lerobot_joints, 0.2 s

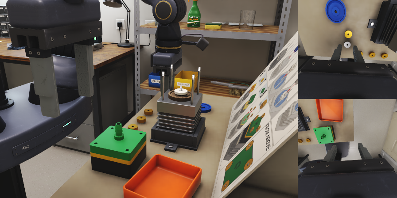R joints -17 18 -5 91 -19 76 12, 450 -190 176, 0 0 -100, 11 -99 0, 65. L joints -39 30 -43 109 0 48 6, 427 198 45, 0 0 -100, 10 -100 0, 34. Torso joints 453. Camera 691 -430 301, -42 83 -37, 89 46 0
{"right_j1.pos": -17.3, "right_j2.pos": 18.2, "right_j3.pos": -5.0, "right_j4.pos": 91.3, "right_j5.pos": -18.7, "right_j6.pos": 75.9, "right_j7.pos": 11.9, "right_grip.pos": 59, "left_j1.pos": -39.3, "left_j2.pos": 30.0, "left_j3.pos": -42.9, "left_j4.pos": 108.6, "left_j5.pos": -0.1, "left_j6.pos": 48.4, "left_j7.pos": 6.3, "left_grip.pos": 31, "t1.pos": 452.9}

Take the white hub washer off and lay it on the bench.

{"right_j1.pos": -17.3, "right_j2.pos": 18.2, "right_j3.pos": -5.0, "right_j4.pos": 91.3, "right_j5.pos": -18.7, "right_j6.pos": 75.9, "right_j7.pos": 11.9, "right_grip.pos": 59, "left_j1.pos": -45.2, "left_j2.pos": 25.7, "left_j3.pos": -46.5, "left_j4.pos": 104.6, "left_j5.pos": -1.9, "left_j6.pos": 57.5, "left_j7.pos": 8.4, "left_grip.pos": 37, "t1.pos": 452.9}
